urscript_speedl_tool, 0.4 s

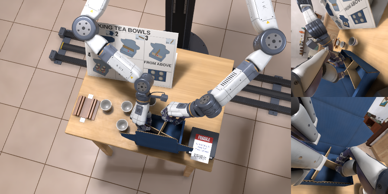R -63 1418 363, 24 95 -19, -49 -5 -87, 0, tips 15 38 124, 24 54 125, 7 54 125, -10 43 56, -22 42 51. L 39 1341 364, -30 88 -38, 84 5 -53, 22, tips 15 -28 124, 24 -66 126, 7 -66 125, -10 -40 66, -21 -39 59. Base. Camera 1478, -5 94 33, 100 5 0

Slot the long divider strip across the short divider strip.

speedl(in_tool([0.000, 0.000, 0.000, 0.00, 0.00, 0.00]), a=5) # right
rq_move(215) # right
set_thumb([-0.001, -0.016, 0.000]) # right
set_index([0.000, 0.019, 0.000]) # right
set_middle([0.000, 0.018, 0.000]) # right
set_ring([0.001, -0.001, 0.008]) # right
set_little([-0.001, -0.003, 0.008]) # right
speedl(in_tool([0.000, 0.000, 0.000, 0.00, 0.00, 0.00]), a=5) # left
rq_move(194) # left
set_thumb([0.000, 0.000, 0.000]) # left
set_index([0.000, 0.000, 0.000]) # left
set_middle([0.000, 0.000, 0.000]) # left
set_ring([0.000, 0.000, 0.000]) # left
set_little([0.000, 0.000, 0.000]) # left
set_base([0.000, 0.000, 0.000])
